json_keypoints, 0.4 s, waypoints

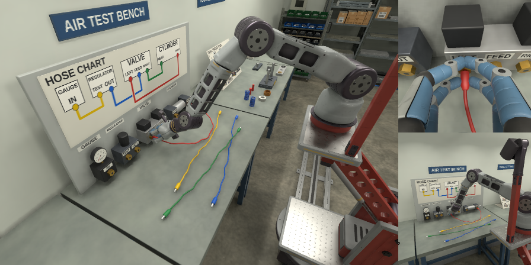R 903 326 928, 81 0 -59, 0 -100 -1, 0, tips 18 -5 145, 18 4 145, -18 13 145, -18 -12 145. Camera 334 946 1556, 37 -71 -60, -88 -47 0
{"arm": {"points": [806.6, 325.2, 998.6, 903.4, 335.5, 927.9, 903.4, 315.5, 927.7], "thumb": [18.3, -4.7, 144.9], "index": [18.4, 4.5, 145.2], "middle": [-18.4, 12.6, 145.0], "ring": [-18.4, -12.1, 145.0]}}

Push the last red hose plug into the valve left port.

{"arm": {"points": [801.3, 324.6, 998.0, 899.0, 334.9, 928.5, 899.0, 314.9, 928.4], "thumb": [18.4, 18.8, 129.4], "index": [18.4, -30.6, 119.4], "middle": [-18.4, -24.2, 121.9], "ring": [-18.4, 24.3, 122.0]}}
